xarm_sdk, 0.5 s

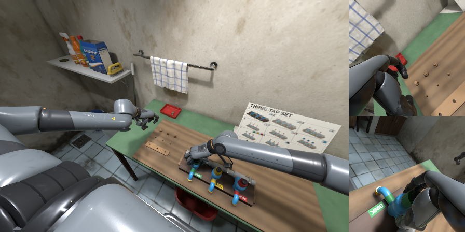R 413 72 106, 2 1 -100, -41 91 0, 48, tips 17 15 124, 26 79 125, 6 79 124, -13 40 66. L 456 388 182, 1 0 -100, -99 16 -1, 22, tips 17 -19 107, 26 -73 109, 6 -44 74, -13 -40 66. Base. Camera 122 41 703, 63 35 -70, 48 -88 0
right.set_servo_cartesian([413.0, 71.6, 105.7, -179.8, 1.2, -155.9])
right.set_gripper_position(426)
right.move_thumb(17.0, 14.6, 123.7)
right.move_index(26.5, 79.2, 125.1)
right.move_middle(5.6, 79.3, 124.2)
right.move_ring(-13.1, 40.0, 66.4)
left.set_servo_cartesian([455.6, 388.2, 181.9, -179.4, 0.4, -99.0])
left.set_gripper_position(198)
left.move_thumb(17.3, -19.3, 107.4)
left.move_index(26.3, -72.7, 108.8)
left.move_middle(5.6, -43.8, 74.4)
left.move_ring(-13.1, -40.3, 66.2)
base.move(0.0, 0.0, 0.0)

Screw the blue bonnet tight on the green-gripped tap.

right.set_servo_cartesian([410.6, 74.6, 105.9, -179.5, 1.0, -98.4])
right.set_gripper_position(432)
right.move_thumb(17.1, 14.7, 123.7)
right.move_index(26.2, 80.0, 125.1)
right.move_middle(5.6, 79.7, 124.2)
right.move_ring(-13.3, 39.9, 66.5)
left.set_servo_cartesian([455.5, 387.9, 181.9, -179.4, 0.4, -99.0])
left.set_gripper_position(196)
left.move_thumb(17.4, -19.2, 107.4)
left.move_index(26.8, -72.7, 108.8)
left.move_middle(5.6, -43.8, 74.0)
left.move_ring(-13.2, -40.2, 66.3)
